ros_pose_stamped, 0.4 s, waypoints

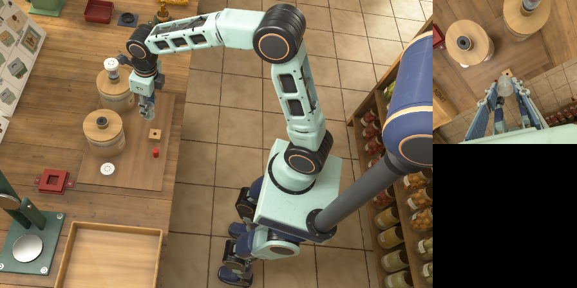R 518 -59 201, 0 -1 -100, 0 -100 1, 36. Base. Camera 235 551 1147, 4 -51 -86, -95 -28 12
pose: {position: {x: 0.5180, y: -0.0585, z: 0.2014}, orientation: {x: 1.000, y: 0.001, z: 0.000, w: 0.004}}
gripper: {position: 0.0364}
base: {forward: 0.0000, left: 0.0000, turn_left: 0.000}

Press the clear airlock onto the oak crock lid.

pose: {position: {x: 0.5867, y: -0.0179, z: 0.2536}, orientation: {x: 1.000, y: 0.000, z: 0.000, w: 0.000}}
gripper: {position: 0.0267}
base: {forward: -0.0006, left: 0.0000, turn_left: 0.000}
